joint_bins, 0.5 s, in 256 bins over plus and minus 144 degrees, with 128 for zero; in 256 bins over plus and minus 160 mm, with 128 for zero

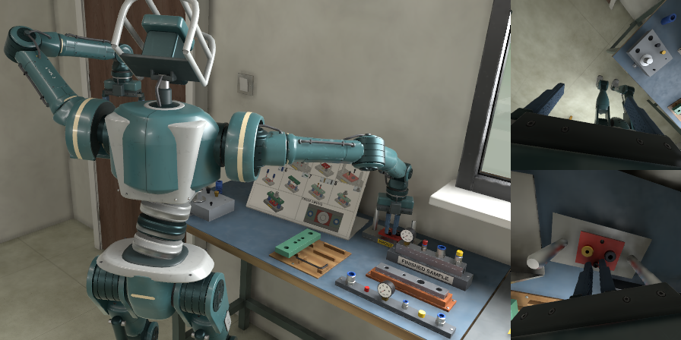R joints 89 77 -120 58 -72 64 160, 380 -649 853, -1 0 -100, -4 -100 0, 13. L joints -16 133 31 116 131 -80 40, 365 268 1161, 0 0 -100, 0 -100 0, 110. Torso joints 426. Base. Camera -1137 -439 1597, 92 16 -36, 18 -98 5

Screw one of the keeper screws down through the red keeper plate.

128 128 128 128 128 129 75 30 128 128 128 128 128 128 128 255 127 128 128 128
